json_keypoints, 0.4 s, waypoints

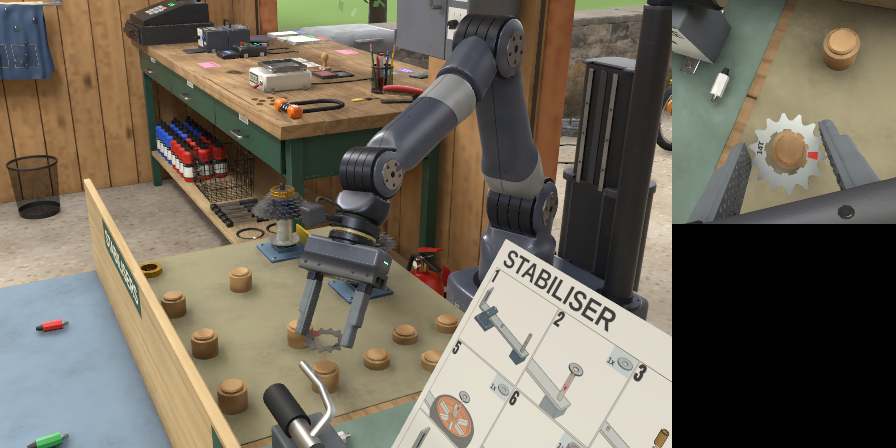R 615 273 961, 48 32 -82, 56 -83 0, 57. Base. Camera 987 1044 1457, -42 -83 -37, -89 45 -1
{"arm": {"points": [557.9, 234.3, 1058.5, 593.9, 305.2, 960.7, 636.7, 241.1, 960.5]}, "base": [0.0, 0.0, 0.000]}

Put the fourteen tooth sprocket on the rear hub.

{"arm": {"points": [518.0, 223.2, 1107.4, 579.6, 267.8, 1009.5, 592.6, 207.4, 1009.7]}, "base": [0.1, 0.0, 0.000]}
